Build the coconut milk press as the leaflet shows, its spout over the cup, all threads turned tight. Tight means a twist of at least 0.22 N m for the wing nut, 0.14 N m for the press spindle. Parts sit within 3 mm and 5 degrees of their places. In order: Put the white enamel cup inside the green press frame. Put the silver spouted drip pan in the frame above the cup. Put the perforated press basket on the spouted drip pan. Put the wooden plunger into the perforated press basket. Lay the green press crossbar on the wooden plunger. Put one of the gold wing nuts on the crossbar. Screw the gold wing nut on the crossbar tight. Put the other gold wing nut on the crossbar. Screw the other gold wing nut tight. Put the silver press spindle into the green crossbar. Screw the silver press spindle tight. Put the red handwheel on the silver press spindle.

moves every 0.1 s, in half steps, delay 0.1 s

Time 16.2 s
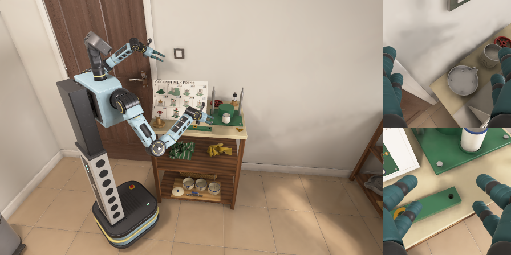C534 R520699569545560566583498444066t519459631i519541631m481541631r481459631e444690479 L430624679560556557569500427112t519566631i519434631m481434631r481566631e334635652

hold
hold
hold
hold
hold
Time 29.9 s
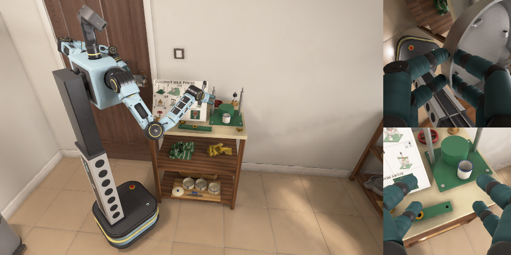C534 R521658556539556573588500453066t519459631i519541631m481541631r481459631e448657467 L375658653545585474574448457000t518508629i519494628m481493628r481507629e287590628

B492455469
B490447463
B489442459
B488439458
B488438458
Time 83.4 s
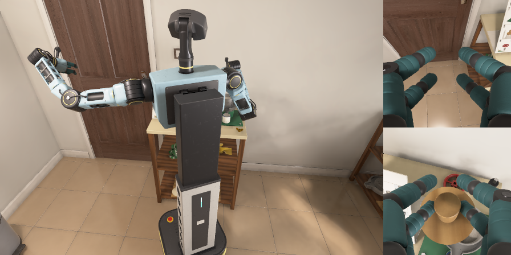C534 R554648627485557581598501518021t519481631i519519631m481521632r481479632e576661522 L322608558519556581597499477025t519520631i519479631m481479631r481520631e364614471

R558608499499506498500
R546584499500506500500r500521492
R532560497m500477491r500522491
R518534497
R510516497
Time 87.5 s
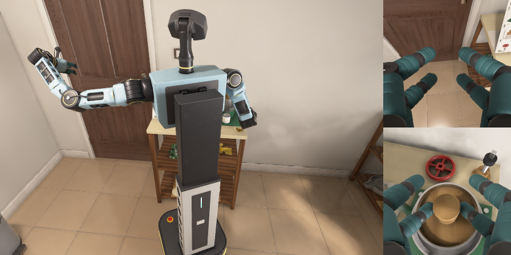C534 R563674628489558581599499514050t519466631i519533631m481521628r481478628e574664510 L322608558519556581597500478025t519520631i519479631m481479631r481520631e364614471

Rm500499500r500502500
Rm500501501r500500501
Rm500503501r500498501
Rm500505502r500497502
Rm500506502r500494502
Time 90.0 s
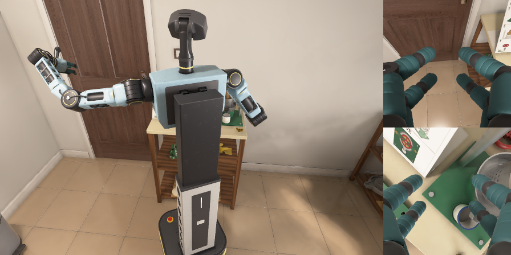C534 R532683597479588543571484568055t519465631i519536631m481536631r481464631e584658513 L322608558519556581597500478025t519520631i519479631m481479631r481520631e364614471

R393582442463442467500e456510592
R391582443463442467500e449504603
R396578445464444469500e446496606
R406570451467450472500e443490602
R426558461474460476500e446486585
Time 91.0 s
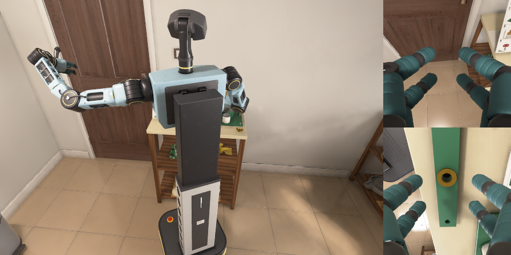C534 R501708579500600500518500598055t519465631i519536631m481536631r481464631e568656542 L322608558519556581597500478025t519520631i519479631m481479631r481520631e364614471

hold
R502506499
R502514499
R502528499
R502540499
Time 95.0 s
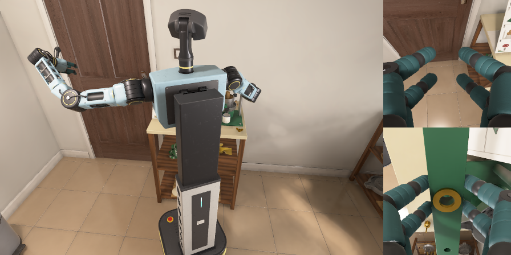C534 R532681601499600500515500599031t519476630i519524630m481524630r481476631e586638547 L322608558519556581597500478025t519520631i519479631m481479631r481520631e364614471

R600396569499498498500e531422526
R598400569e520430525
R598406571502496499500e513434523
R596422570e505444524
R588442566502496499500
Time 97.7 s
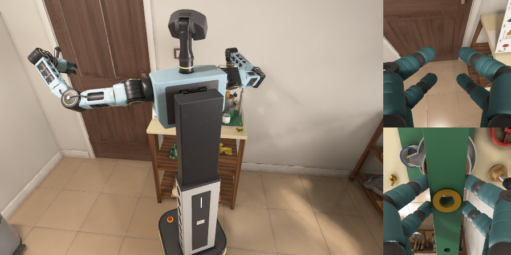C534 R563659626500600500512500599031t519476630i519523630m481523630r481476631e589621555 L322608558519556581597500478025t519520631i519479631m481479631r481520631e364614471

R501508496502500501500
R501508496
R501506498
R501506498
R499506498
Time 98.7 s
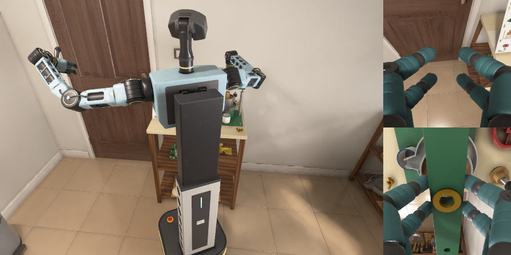C534 R563664626500600501512499599031t519476630i519523630m481523630r481476631e590622554 L322608558519556581597500478025t519520631i519479631m481479631r481520631e364614471

R501510498
R501510496
R501510496
R501510496
R501510498
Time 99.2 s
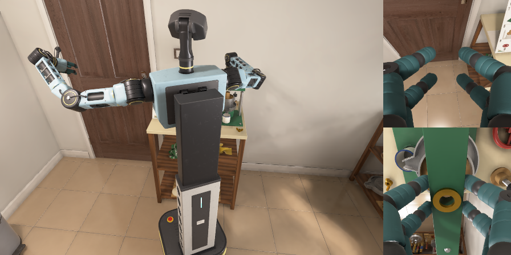C534 R563667626500600501511499599031t519476630i519523630m481523630r481476631e590623554 L322608558519556581597500478025t519520631i519479631m481479631r481520631e364614471

R499510498
R499510498
R499508498
R501506496
R501504496
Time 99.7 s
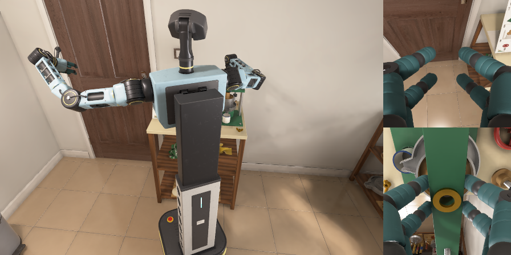C534 R563669626500600501511499599031t519476630i519523630m481523630r481476631e589623554 L322608558519556581597500478025t519520631i519479631m481479631r481520631e364614471

R501502496
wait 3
R501502498t500510497i500482494m500482494r500518494
Rt500501500i500501500m500501500r500501500
Rt500498500i500502500m500502500r500498500
Rt500496500i500504500m500504500r500496500
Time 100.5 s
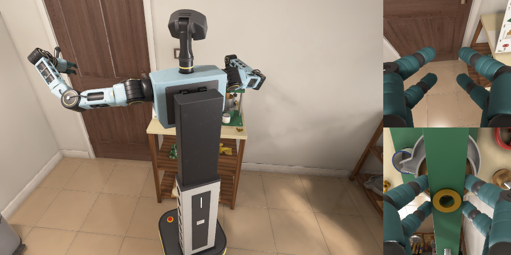C534 R563670626500600501511499599034t519475630i519525631m481525631r481475631e590624554 L322608558519556581597500478025t519520631i519479631m481479631r481520631e364614471

Rt500491500i500508500m500508500r500491500
Rt500491500i500510500m500509500r500491500
R501498498t500494500i500507500m500507500r500494500
Rt500498500i500503500m500503500
Rt500500501
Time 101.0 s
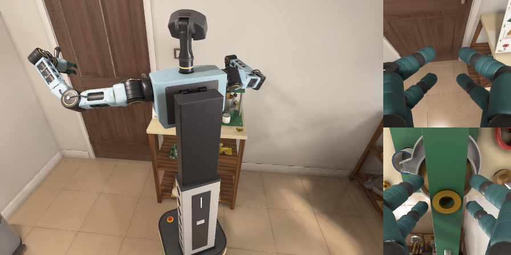C534 R563670626500600501511499599053t519466630i519534631m481534631r481466631e590624554 L322608558519556581597500478025t519520631i519479631m481479631r481520631e364614471

R501496498
R501492498
R501482498
R501468498
R499450496
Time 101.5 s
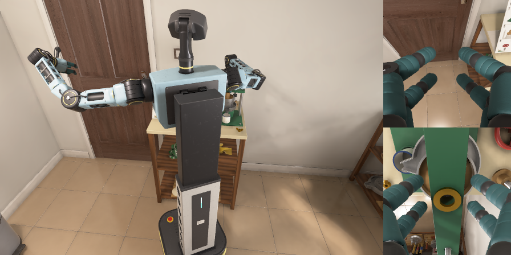C534 R563668626500600501511499599053t519466631i519535631m481534631r481466631e590623554 L322608558519556581597500478025t519520631i519479631m481479631r481520631e364614471

R486442489
R470442477
R447458463t500512500i500488500m500488500r500512500
R422480448
R403506439t500512500i500488500m500488500r500512500
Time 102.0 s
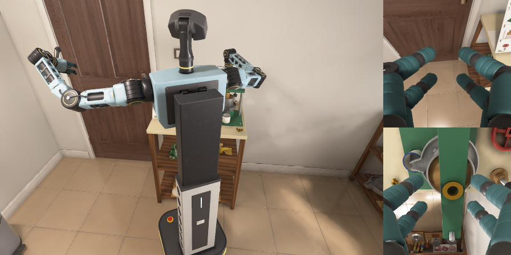C534 R557658622500600501512499599043t519471631i519530631m481530631r481470631e590621554 L322608558519556581597500478025t519520631i519479631m481479631r481520631e364614471

R388528437498500501500i500495500m500495500r500505500
R379546442t500504500i500496500m500496500r500504500
R373558450t500503499i500497499m500497499r500503499
R371566459498500501500t500506498i500491498m500491498r500509498
R371570465t500502500i500498500m500498500r500502500
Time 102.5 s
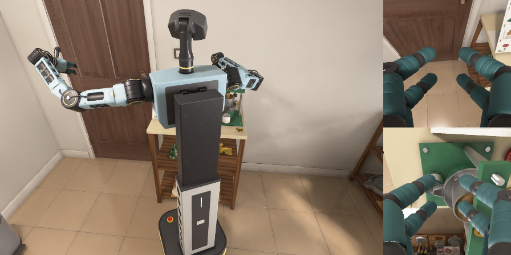C534 R533665611501600501512499599024t519481631i519521630m481521630r481480630e583628557 L322608558519556581597500478025t519520631i519479631m481479631r481520631e364614471

R374574469t500504499i500495499m500495499r500505499
R376578468t500497501i500502501m500503501r500497501
R378582469i500502501
R381586471m500503501
R384590474
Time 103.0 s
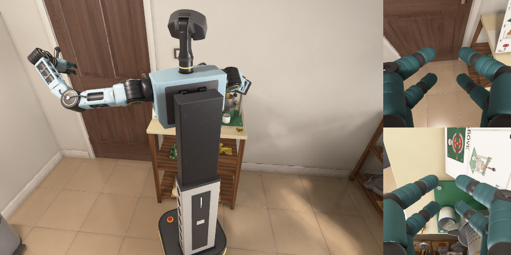C534 R507682604501600500512500599021t519481631i519518631m481519630r481482630e567638561 L322608558519556581597500478025t519520631i519479631m481479631r481520631e364614471

R386594475501500502500e406544499
R393590475e407540494
R403584476
R423568479
R445550485
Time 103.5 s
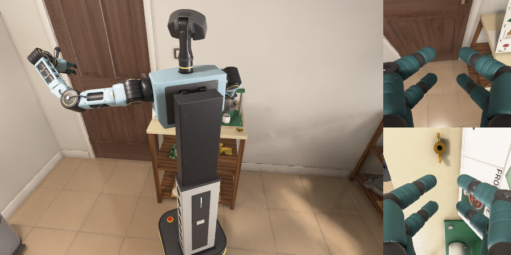C534 R484700599501600499512501599022t519481631i519519631m481519631r481481631e548645561 L322608558519556581597500478025t519520631i519479631m481479631r481520631e364614471

R466532491
hold
hold
hold
hold
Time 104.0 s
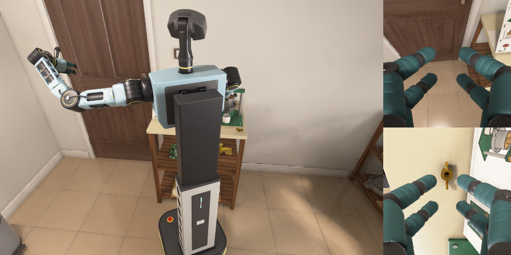C534 R477706598501600500512500599022t519481631i519519631m481519631r481481631e544646560 L322608558519556581597500478025t519520631i519479631m481479631r481520631e364614471

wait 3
R504498501
hold
hold
R504500499
hold
hold
R503506497
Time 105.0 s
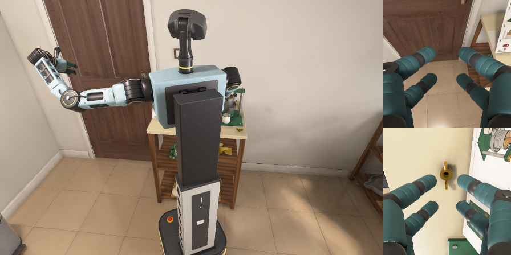C534 R478706598500600500512500599022t519481631i519519631m481519631r481481631e544646560 L322608558519556581597499478025t519520631i519479631m481479631r481520631e364614471

R503514497
R503526497
R503538497501498502500
R503548497
R501552496
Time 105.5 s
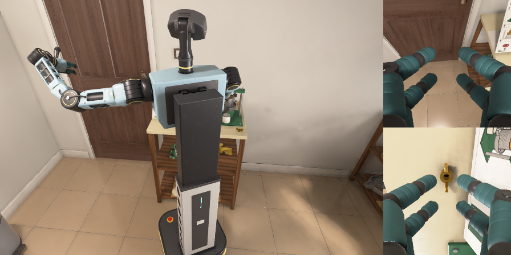C534 R478711598500600500511500599022t519481631i519519631m481519631r481481631e544648559 L322608558519556581597499478025t519520631i519479631m481479631r481520631e364614471

R501550498t500504499i500494499m500495499r500505499
R503542497t500504500i500496500m500496500r500504500
R504530499t500504500i500496500
R502518499t500504501i500496501m500497501r500503501
Rt500504500i500496500m500496500r500503500
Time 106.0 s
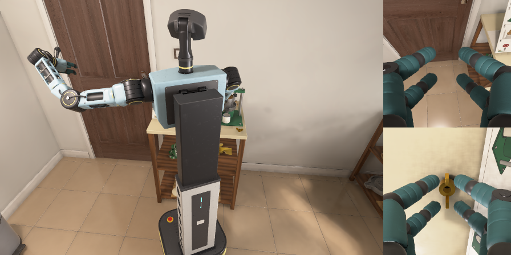C534 R478720598500600500511500599014t519485631i519515631m481516631r481484631e542649557 L322608558519556581597499478025t519520631i519479631m481479631r481520631e364614471

Ri500497500m500496500r500504500
Rt500506498i500491497m500491497r500509497
Rt500504500i500496500m500496500r500504500
Rt500504501i500496501m500496501r500503501
Rt500499500i500501500m500501500r500499500
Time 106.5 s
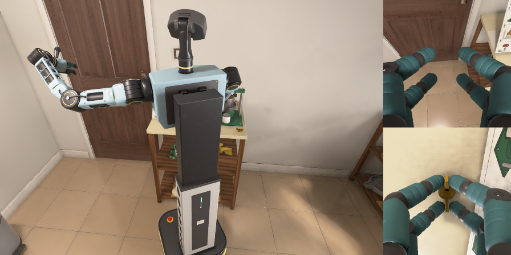C534 R478720598500600500511500599002t519490631i519509630m481509630r481490630e542649557 L322608558519556581597499478025t519520631i519479631m481479631r481520631e364614471

R503500497t500507496i500487493m500488494r500512494
Rt500515490i500475484m500476485r500524485
Rt500520488i500470479m500471480r500529481
Ri500472481m500472481
Rt500518490m500473482r500527483
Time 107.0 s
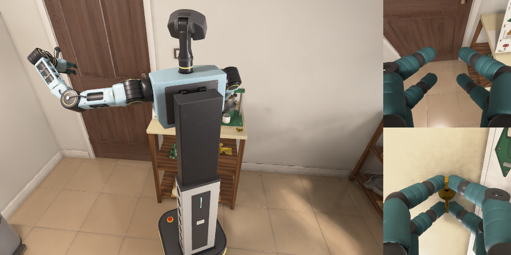C534 R478721597500600500511500599000t519493629i519507629m481507629r481493629e542649557 L322608558519556581597499478025t519520631i519479631m481479631r481520631e364614471

R502498499
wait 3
R502492499
R504484499
R510468499500504500500
R519454501500508500500e518498503
R538438503499518498500
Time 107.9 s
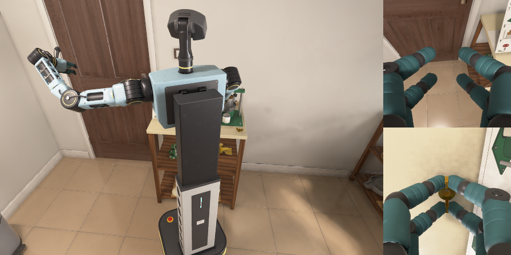C534 R478717598500600500512500599000t519493629i519507629m481507629r481493629e544649558 L322608558519556581597499478025t519520631i519479631m481479631r481520631e364614471

R559428508499528498500
R583418513499540498500
R603414515500550500500
R613412516500558500500
R620412517498560499500
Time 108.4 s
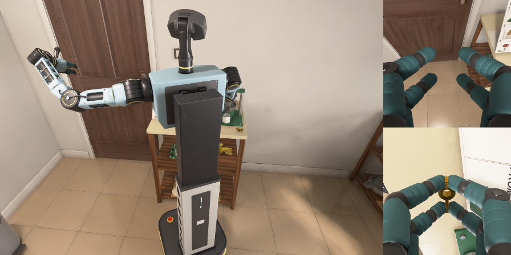C534 R492702600500600501536499593000t519493629i519507629m481507629r481493629e560646558 L322608558519556581597499477025t519520631i519479631m481479631r481520631e364614471

R622412516498562499500e581474486
R623412514498562499500e578472483
R622410512499564498500e575470480
R622410510499566498500e578454483
R621408506498566499500i500472481r500526484e581440484
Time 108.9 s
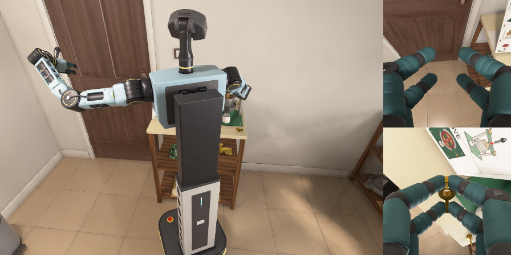C534 R517683604500600501573500569000t519493629i519507629m481507629r481493629e577639554 L322608558519556581597499477025t519520631i519479631m481479631r481520631e364614471

R622410504498568499500e582424482
R622410504498568499500e581418476
R623414505500570500500
R625424513500570500500
R628436523498570501500
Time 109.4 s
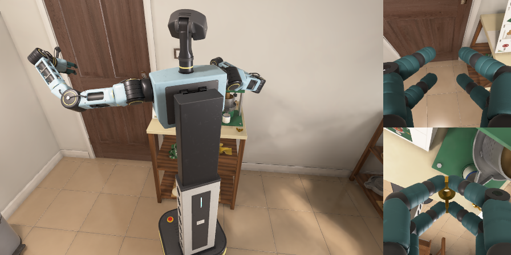C534 R541665605500600501596500527000t519493629i519507629m481507629r481493629e594623549 L322608558519556581597499477025t519520631i519479631m481479631r481520631e364614471

R633454534498570499500
R636468543498570499500
R638480549499570498500
R636484551501570498500
R625488549501564498500
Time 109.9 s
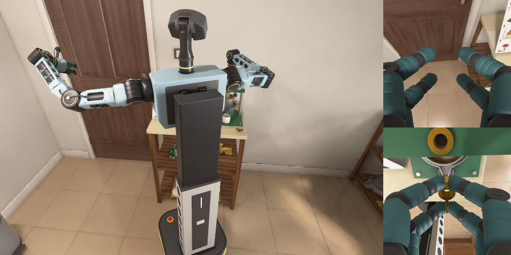C534 R569657614499600499597500477000t519493629i519507629m481507629r481493629e599616545 L322608558519556581597499477025t519520631i519479631m481479631r481520631e364614471

R611490542501558498500
R585494533501544498500
R559496524501530498500m500472481
R533498513501516498500
R516500504501508498500
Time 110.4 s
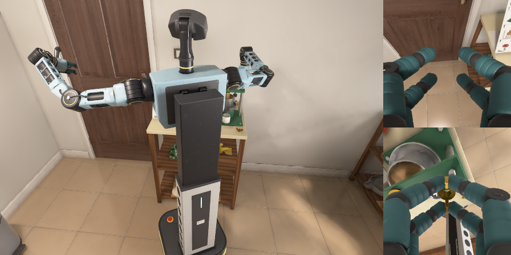C534 R588656622499600499583500445000t519493629i519507629m481507629r481493629e597616548 L323608558519556581597500478025t519520631i519479631m481479631r481520631e364614471

hold
hold
hold
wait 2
R499498498i500471480r500525485
R497498497
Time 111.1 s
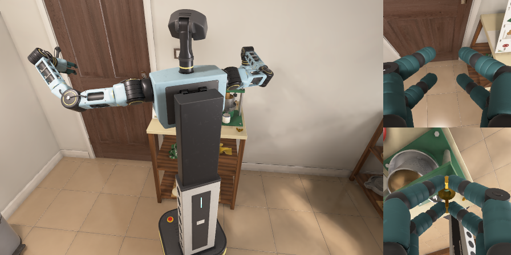C534 R589656623500600500582500443000t519493629i519507629m481507629r481493629e597616548 L322608558519556581597500478025t519520631i519479631m481479631r481520631e364614471

hold
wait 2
R501500498
R501502498
R501504498
R503506497
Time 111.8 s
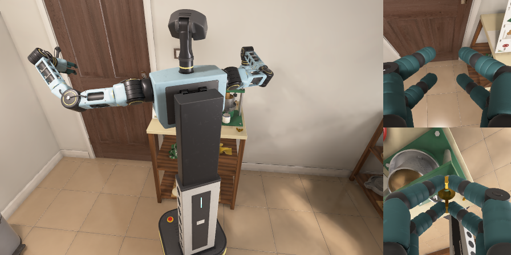C534 R589656623500600500582500443000t519493629i519507629m481507629r481492629e597616548 L322608558519556581597500478025t519520631i519479631m481479631r481520631e364614471

R504508499498502501500
R504510499
R504512499
R503510497
R501510498
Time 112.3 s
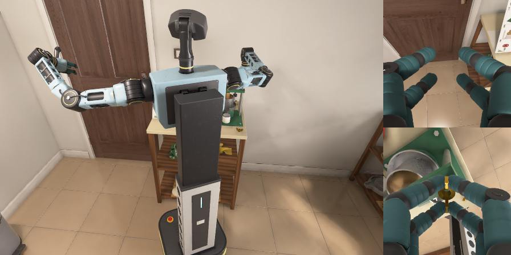C534 R589658623500600499582499442000t519493629i519507629m481507629r481492629e597617548 L322608558519556581597500478025t519520631i519479631m481479631r481520631e364614471

R501508498
R501508498
R501508498
R501510498
R501512496
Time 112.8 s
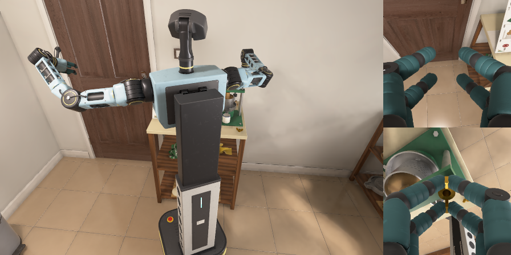C534 R589660623500600499582499442000t519493629i519507629m481507629r481492629e597617548 L322608558519556581597500478025t519520631i519479631m481479631r481520631e364614471

R501512496
R501510498
R501506498
R501504498
hold
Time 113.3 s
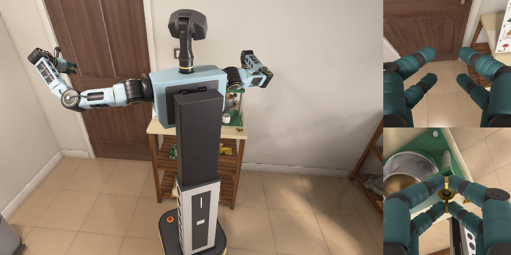C534 R589662623500600499582499442000t519492629i519507629m481507629r481492629e597617548 L322608558519556581597500478025t519520631i519479631m481479631r481520631e364614471

hold
R502500499
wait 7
Rt500512494i500479487m500479487r500518491
Rt500504498i500493497m500494497r500505498
Rt500499500i500501500m500501500r500499500
Rt500497500i500503500m500503500r500497500
Rt500495500i500506500m500506500r500495500
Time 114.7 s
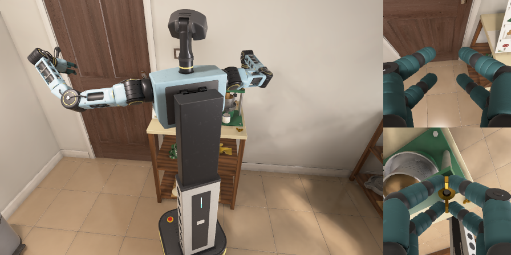C534 R589662623500600499582499442002t519490629i519509630m481509629r481490630e597617548 L322608558519556581597500478025t519520631i519479631m481479631r481520631e364614471

Rt500489501i500512501m500512501r500489501
Ri500512501
Ri500508501
R501498496t500497501m500504501
hold
